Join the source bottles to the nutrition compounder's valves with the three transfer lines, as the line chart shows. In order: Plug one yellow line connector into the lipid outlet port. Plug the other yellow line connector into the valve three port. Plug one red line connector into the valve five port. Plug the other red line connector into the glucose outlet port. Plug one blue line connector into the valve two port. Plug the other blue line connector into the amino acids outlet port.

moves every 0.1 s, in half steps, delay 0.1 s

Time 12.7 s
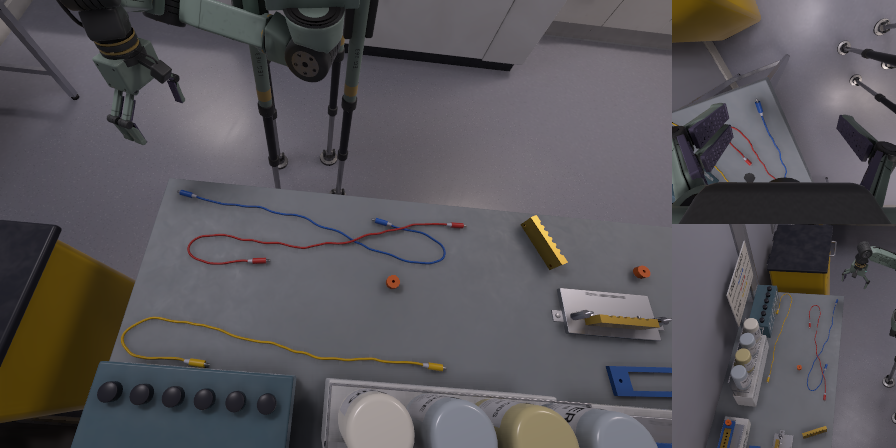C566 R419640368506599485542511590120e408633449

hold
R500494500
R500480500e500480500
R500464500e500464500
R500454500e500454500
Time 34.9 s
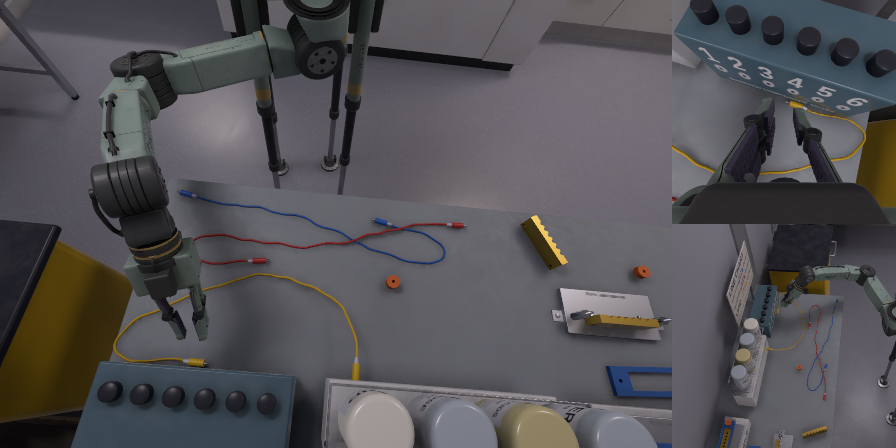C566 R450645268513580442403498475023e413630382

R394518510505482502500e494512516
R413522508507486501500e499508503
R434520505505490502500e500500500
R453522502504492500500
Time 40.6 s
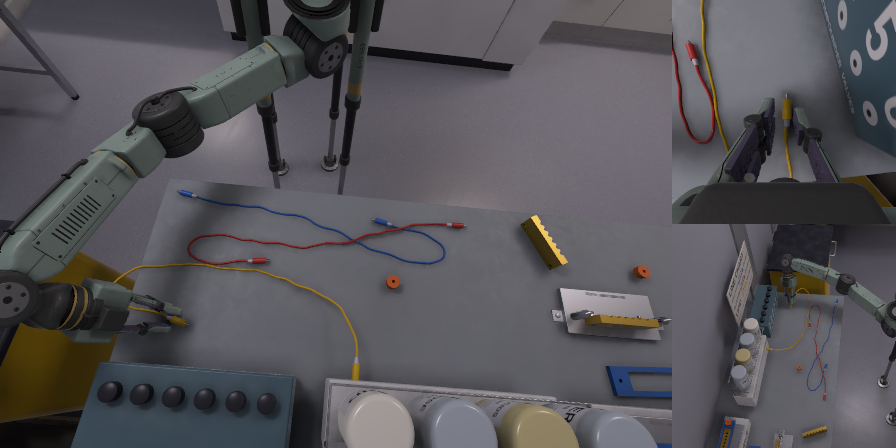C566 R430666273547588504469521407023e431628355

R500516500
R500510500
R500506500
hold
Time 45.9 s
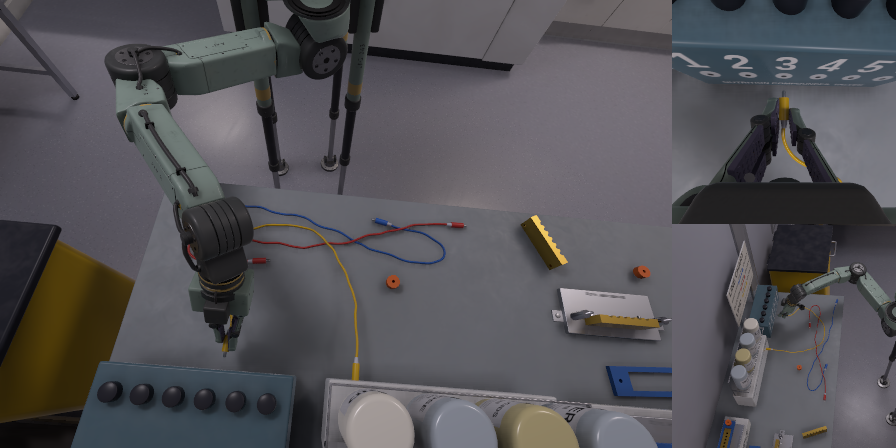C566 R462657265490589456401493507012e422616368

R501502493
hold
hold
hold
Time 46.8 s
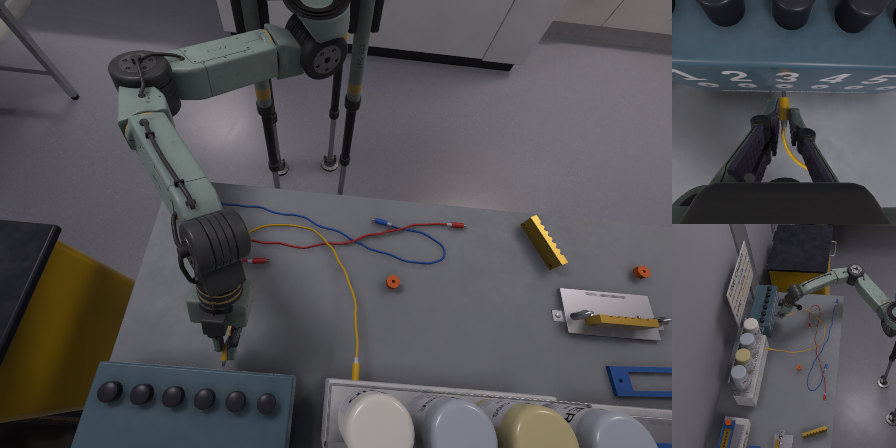C566 R462657262491590457400493507012e423617366

R501500488
R500500487e508492489
R501500484500500500500
R500500482
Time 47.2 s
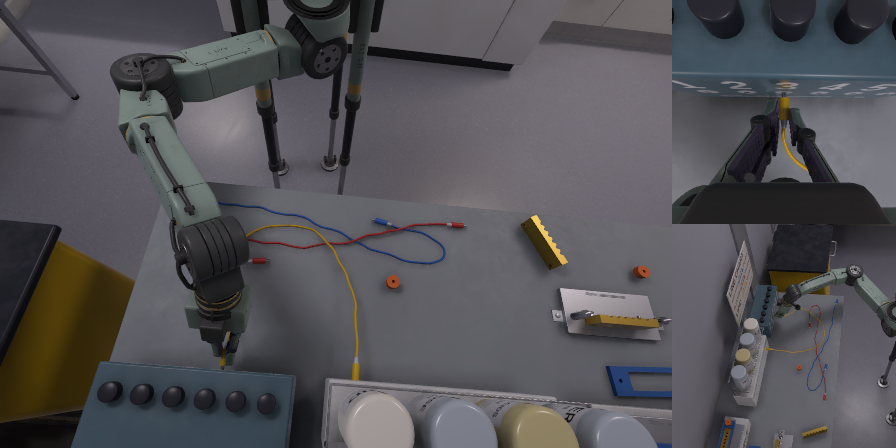C566 R462657260491590458401493507012e425616364

R500502480
hold
hold
R500500496
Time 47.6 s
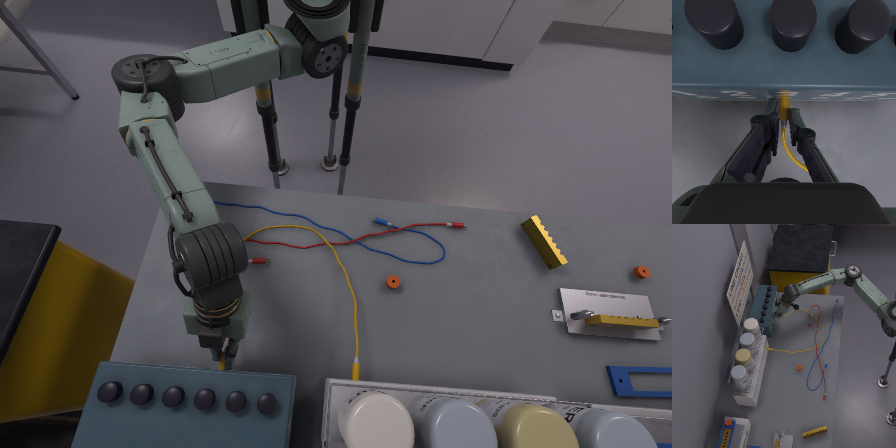C566 R462657258491591459401493507012e426616362

R501500502
hold
hold
R501498502
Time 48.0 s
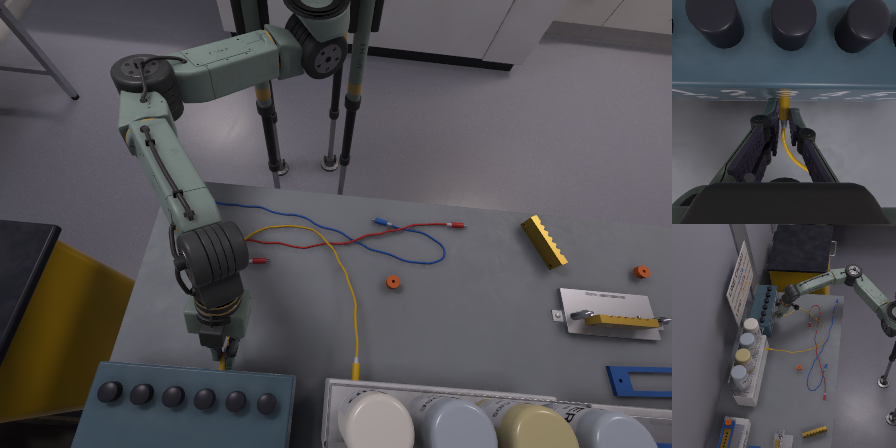C566 R462657258490590457401493507012e425616363

hold
R501498502500500500511
hold
hold
hold
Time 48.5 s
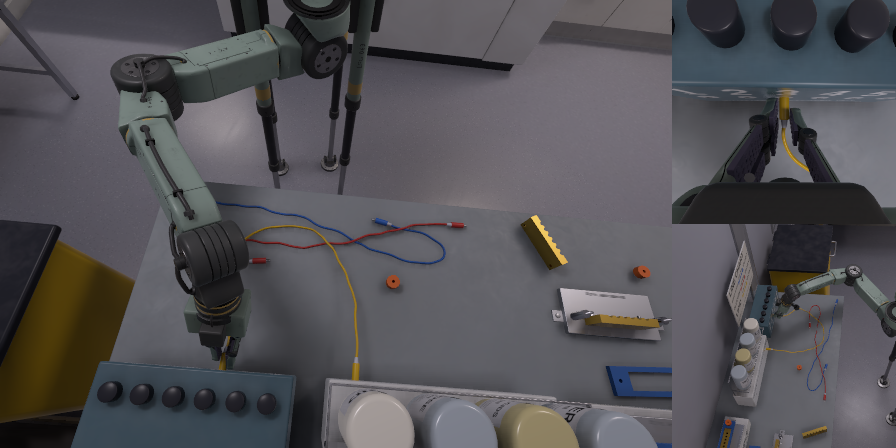C566 R462657259491590457401493507017e425616363

hold
hold
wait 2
R502486508
R504470518497496499500
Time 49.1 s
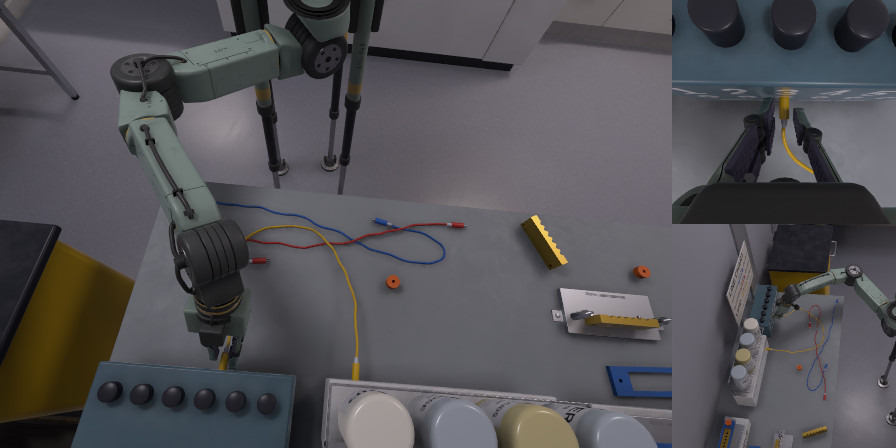C566 R462657259491590457401493507023e425616363

R506454528493488499500
R505450535489478501500e471488547
R507454543486464502500e464498559
R507464548482454504500e456518571
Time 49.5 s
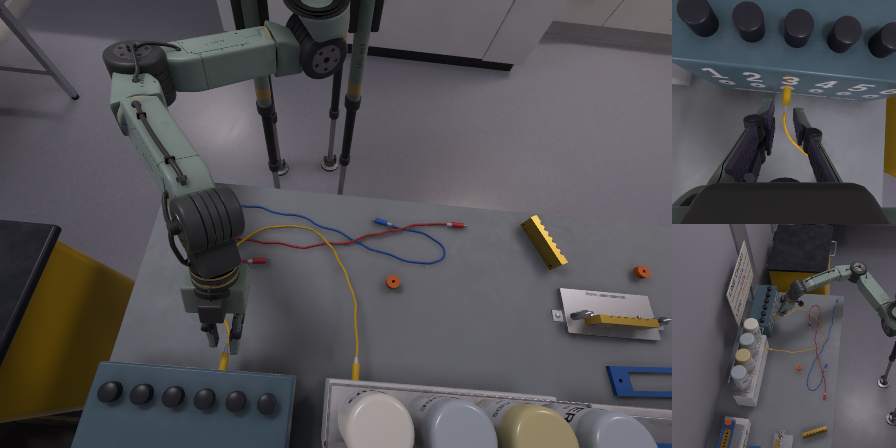C566 R463648265496587451400493496023e421614369

R508476549481446507500e458534571
R508486549483438510500e464540565
R508496549490436511500e473538555
R505504548497434512500
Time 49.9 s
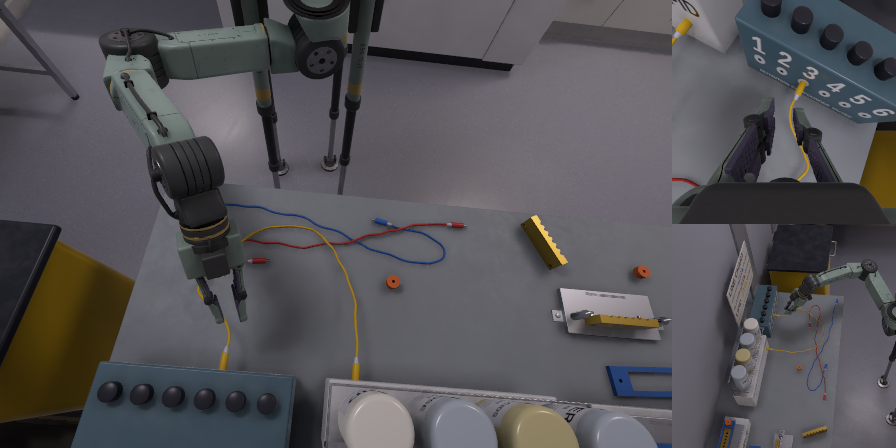C566 R465643276512581442410484459023e413619384

R505508548506434513500
R506512546517436512500
R507514543525438510500
R506516541528440507500e514490465
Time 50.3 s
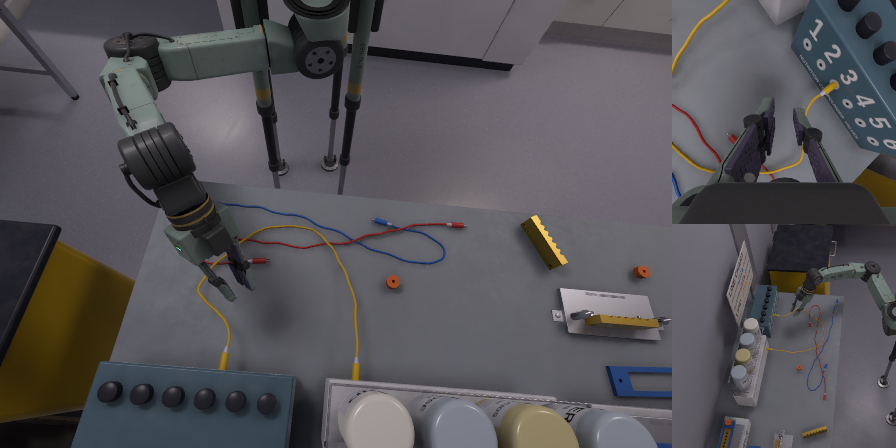C566 R466644285528584454436480426023e411625388

R504518542532440503500
R503520540535442499500
R504522536536446496500
R505524533534452493500e524486453
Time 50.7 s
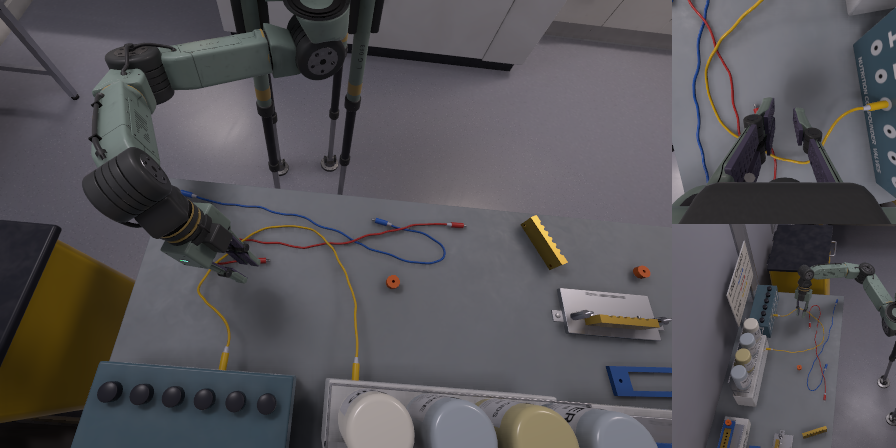C566 R467647293538591487473497404023e414624381

R502524528530464493500e520472466
R501522522522474494500e514474478
R501520513514484496500e508482489
R500518509508492498500e503492496
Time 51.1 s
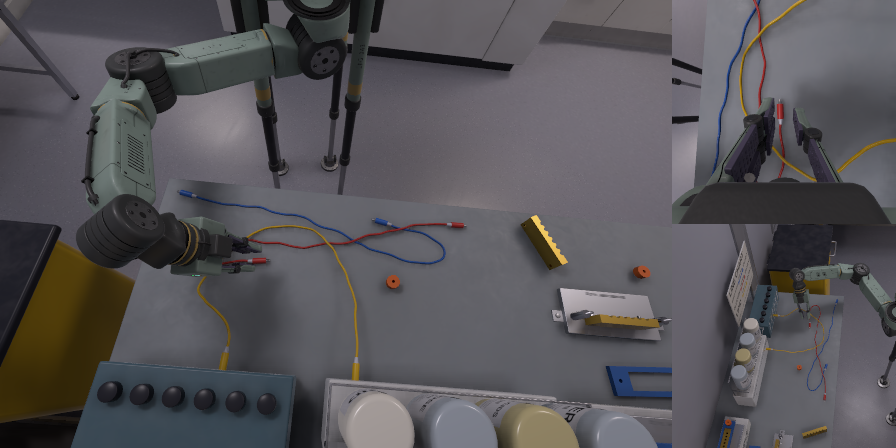C566 R468652299543589517502518402023e418621373

Re501498497
hold
hold
R499516503
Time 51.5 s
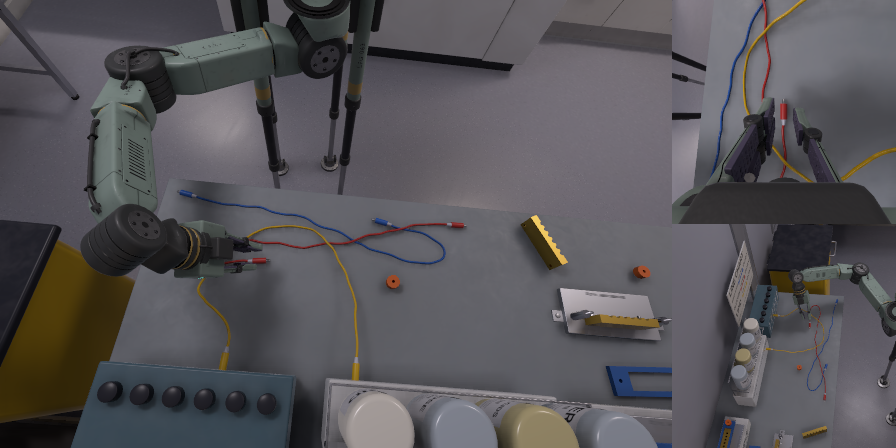C566 R468654300543588521505521402023e418620373

R496530506
R493540510e491520513
R493542510e492514515
R497540508
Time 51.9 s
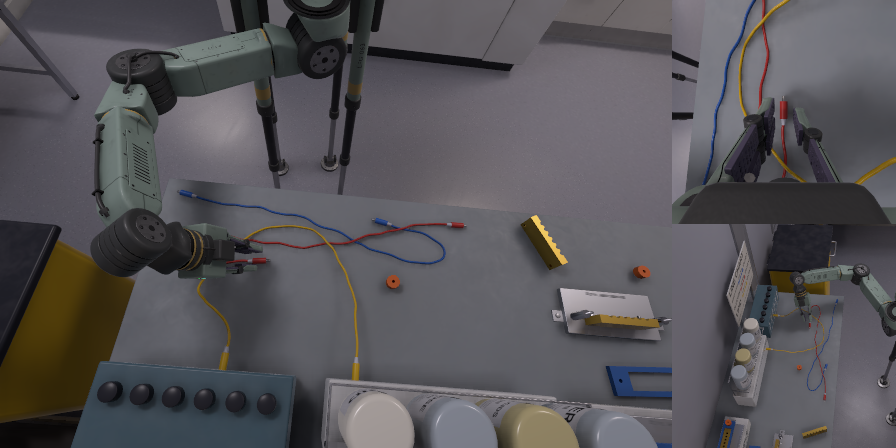C566 R467661302543588521505521402023e417623374

R499536507
R499528507
R498522505
R502514504
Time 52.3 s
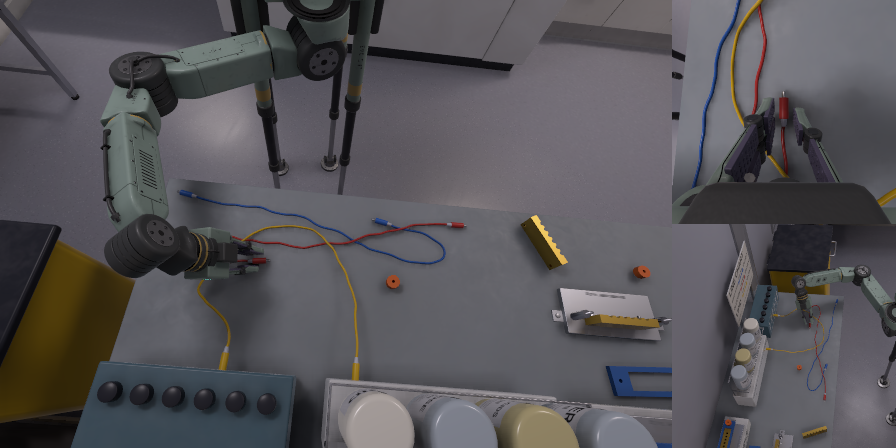C566 R466668303543588521505521402023e416626376

R501510502
hold
R500504500
hold
hold
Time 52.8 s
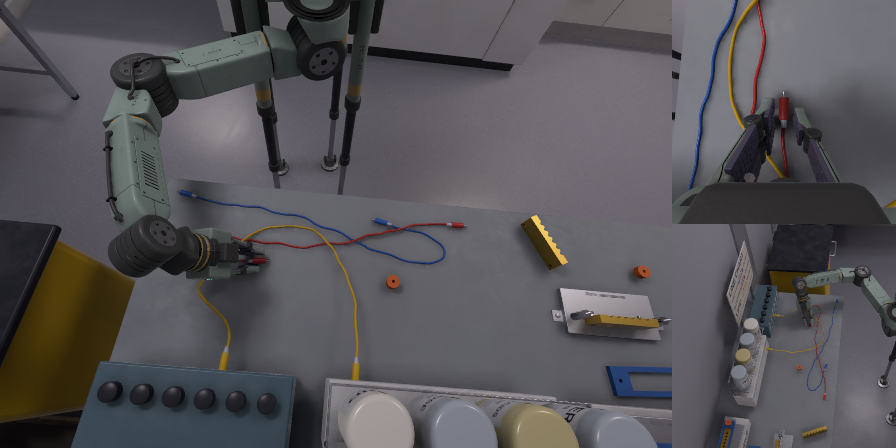C566 R467669304543588521505521402023e416628377

R500504500500498500477
hold
hold
hold
hold
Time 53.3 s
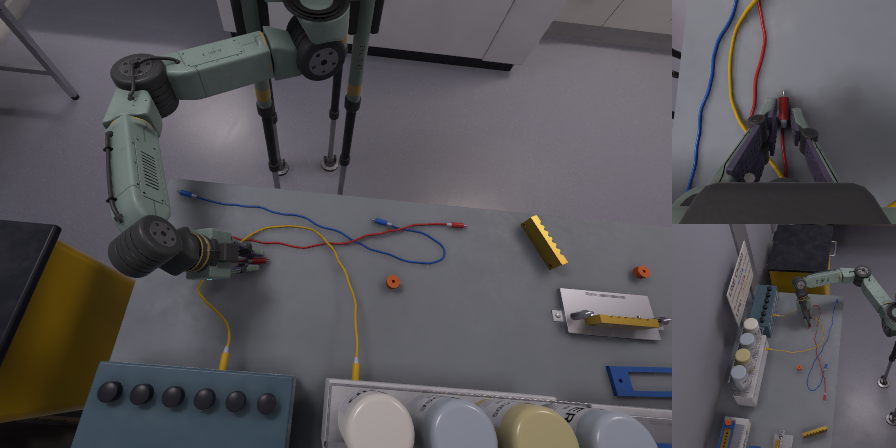C566 R467669304543588521506521402013e416628377

hold
hold
hold
R505496496498504501500
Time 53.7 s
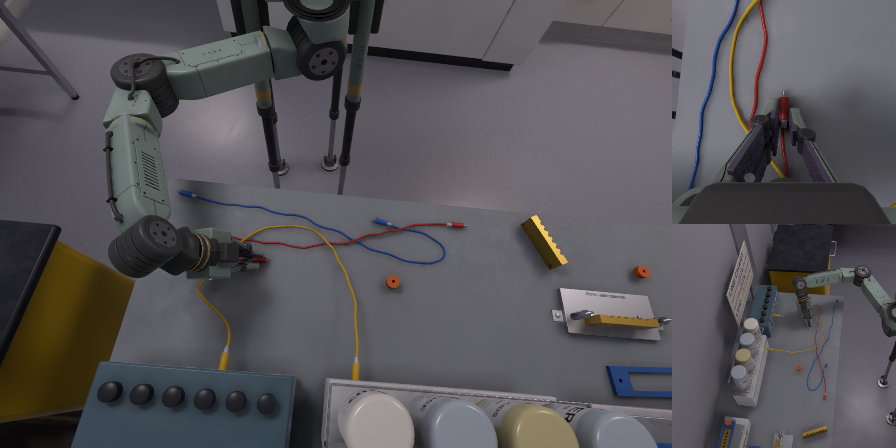C566 R467669304543588522506521402012e416628377

R514482491494510501500
R525468486491518504500
R533460480488528508500
R541456470487538510500e500456509
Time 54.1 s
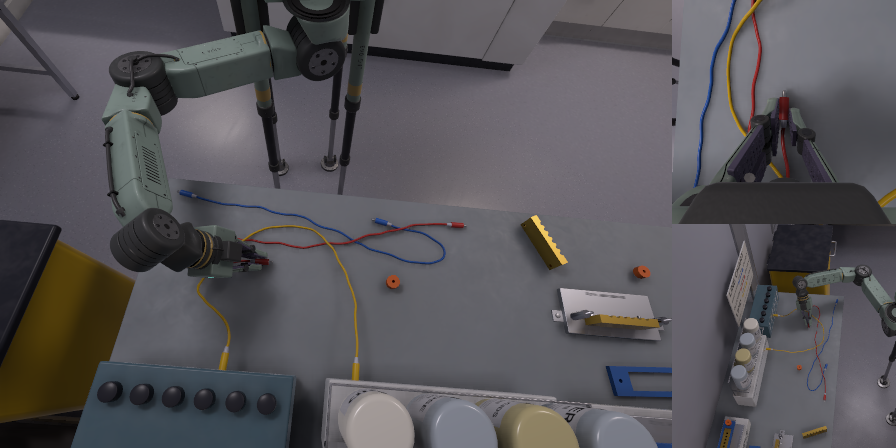C566 R469666302543589515499518402011e415626378

R545456464484548514500e504444505
R546458456483556515500e508438503
R540462453482560513500e511444499
R530466451483562510500e516438497
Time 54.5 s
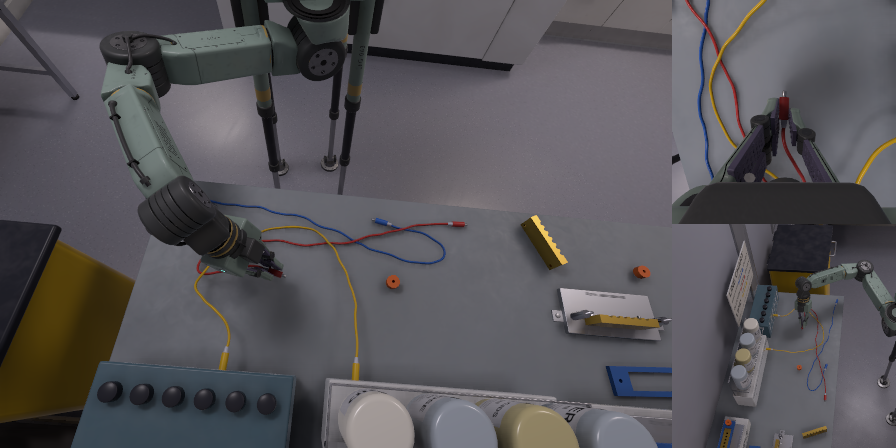C566 R478657295535594493466506406011e416615378

R519468451484562508500e517440499
R503468454483562506500e517442503
R486468456484562503500e512466501
R460468457485564501500e504486503
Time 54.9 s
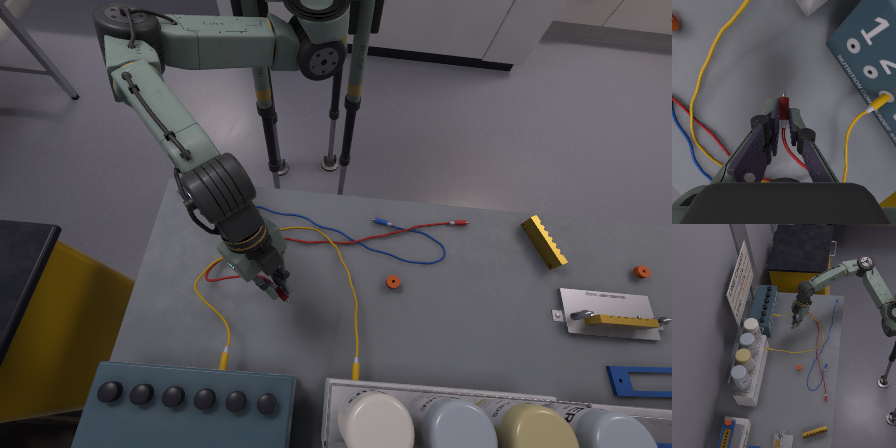C566 R482650285520593470429492430011e420603378

R435468460488564497500e502486508
R409472466490560498500e494500511
R392480471494554496500e488516512
R386496474496548497500e489512514
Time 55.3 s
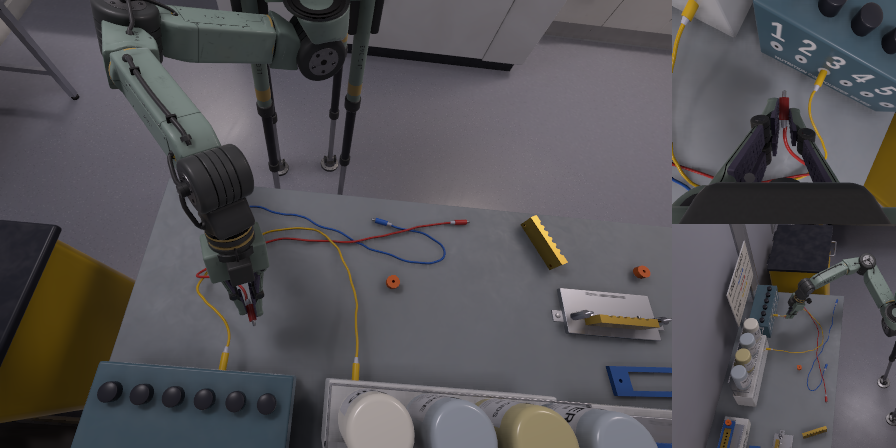C566 R472644277505590457407489465011e420601379

R385512477498544501500e493506512
R403530481499534503500e494506507
R427550481499524503500
R453556480500514504500
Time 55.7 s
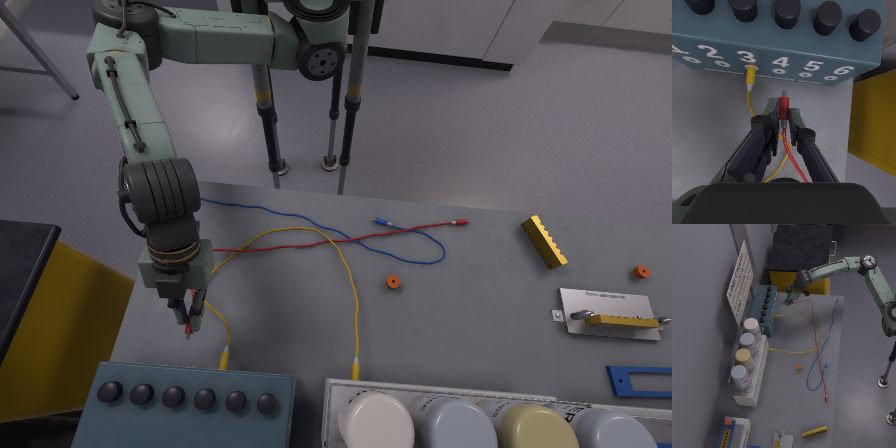C566 R449645272491589455401489498011e418603382

R475552481
R491536480502502504500
R497522484
R499510487
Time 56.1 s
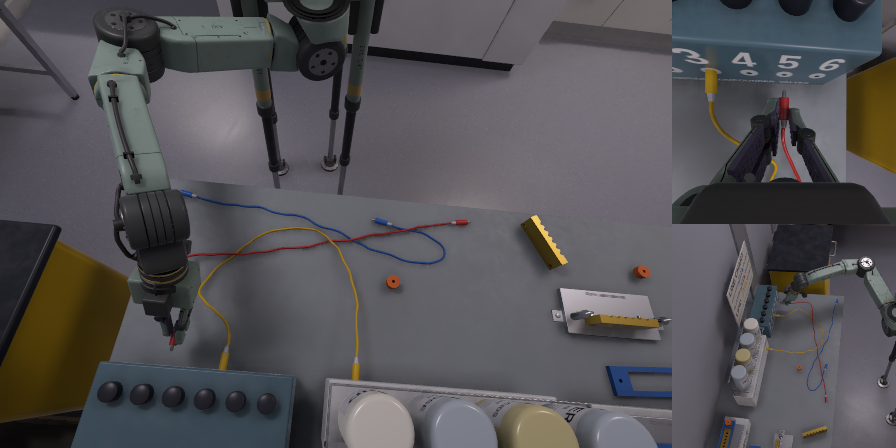C566 R440655268486589457401488507011e418608379

R500504491
R501502493
hold
hold
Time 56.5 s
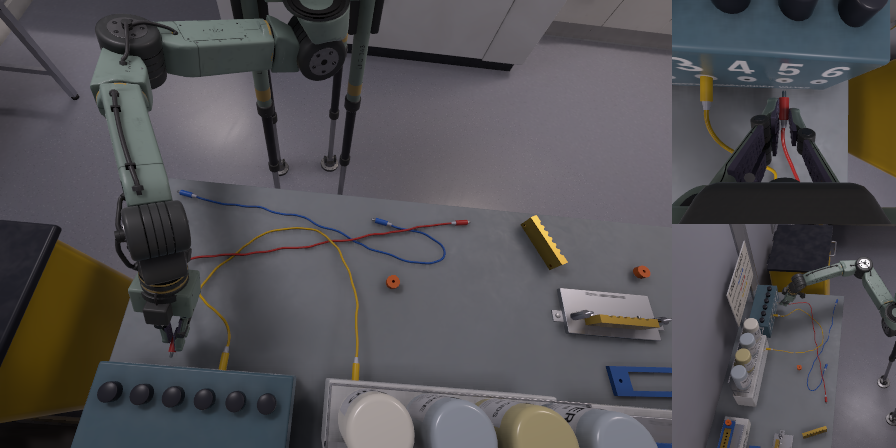C566 R440657265485589457401487507011e419609377

hold
R499498494
R499498487
R498500486
R499502487
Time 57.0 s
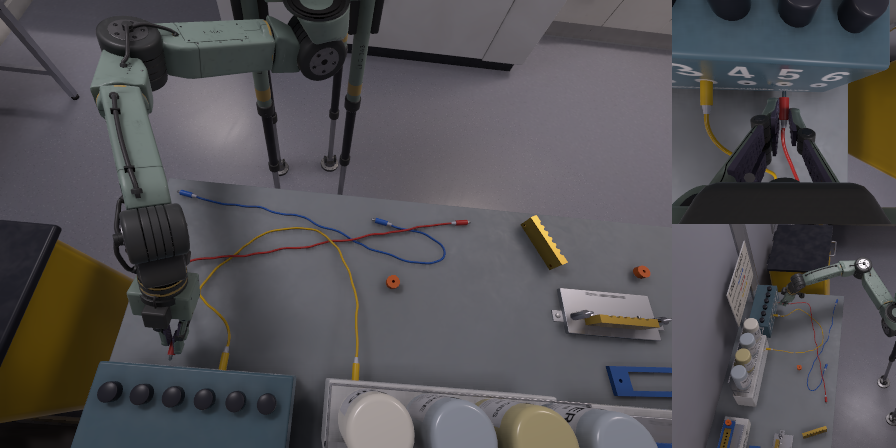C566 R440657264485589457401487507011e419609375

R499500489
R501500488
R500500487e509492487
R501500484500500500500e509494487
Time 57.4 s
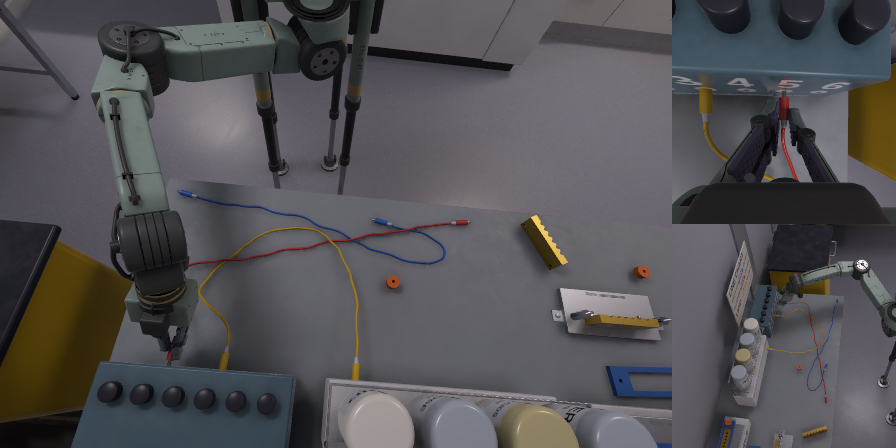C566 R439657262485589458401487507011e420610373

R500500482
R500502480
R500502482
hold
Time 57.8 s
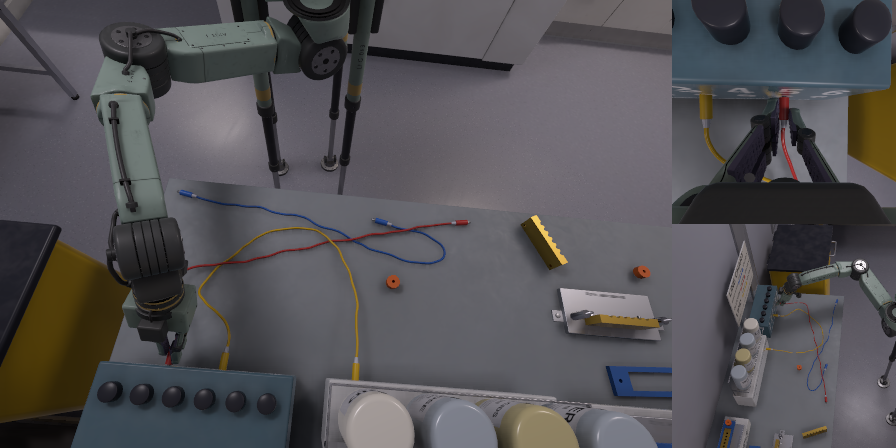C566 R439657261485590459401487507011e422609371

R500500496
R501500502
hold
hold
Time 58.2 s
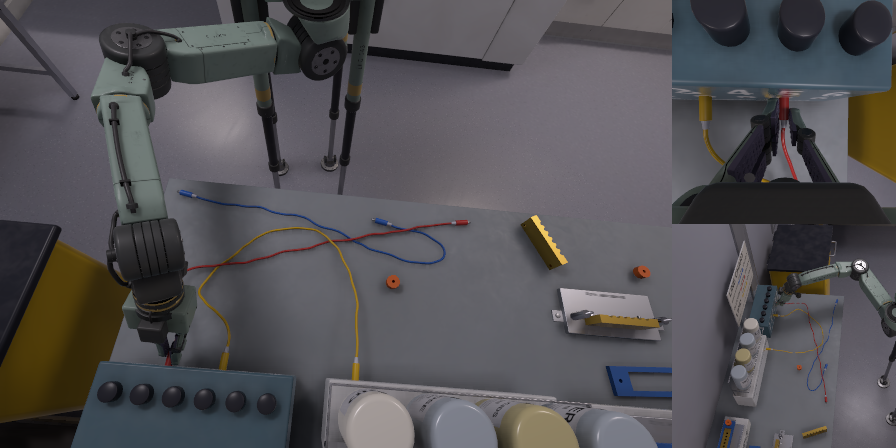C566 R439657260485590458401486507011e421609372

hold
hold
R503498501
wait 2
R503498501500498500511
hold
R501498502
